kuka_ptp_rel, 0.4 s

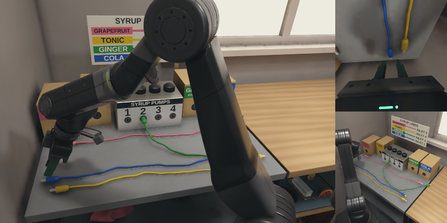R joints -68 36 82 25 41 -53, 276 538 57, -11 46 -88, -97 -25 -1, 28. Torso joints 337. Camera -271 242 575, 86 -5 -51, -3 -100 5

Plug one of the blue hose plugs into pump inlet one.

PTP_REL {A1 0.07, A2 0.23, A3 0.12, A4 0.20, A5 -0.28, A6 -0.31}
